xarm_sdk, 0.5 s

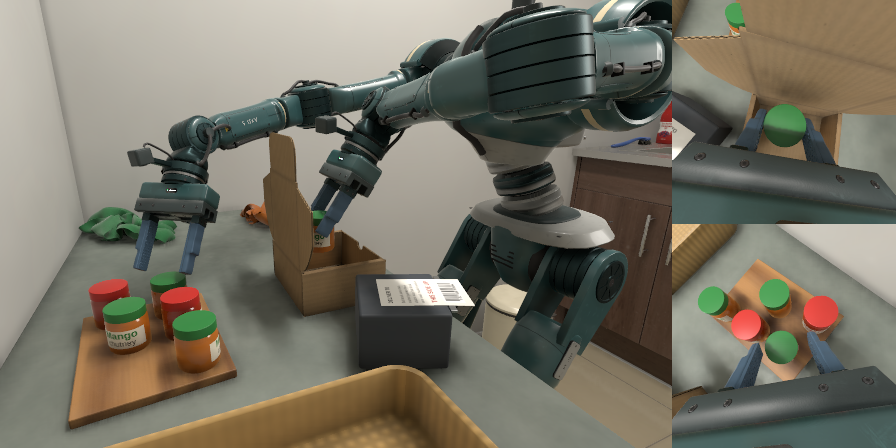R 680 2 89, 33 46 -83, 82 -58 1, 64. L 446 27 128, 57 0 -82, -1 -100 0, 49. Base. Camera 663 604 313, -38 -88 -29, -92 40 -1
right.set_servo_cartesian([680.1, 2.1, 89.2, 179.6, -34.4, 55.0])
right.set_gripper_position(491)
left.set_servo_cartesian([446.1, 27.0, 127.7, -179.7, -34.9, -0.6])
left.set_gripper_position(376)
base.move(0.0, 0.0, 0.0)

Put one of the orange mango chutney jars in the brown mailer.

right.set_servo_cartesian([678.3, 6.9, 87.4, 179.6, -34.4, 55.1])
left.set_servo_cartesian([448.7, 31.3, 111.4, -179.9, -35.0, -0.8])
left.set_gripper_position(293)
base.move(-0.2, 0.1, 0.0)
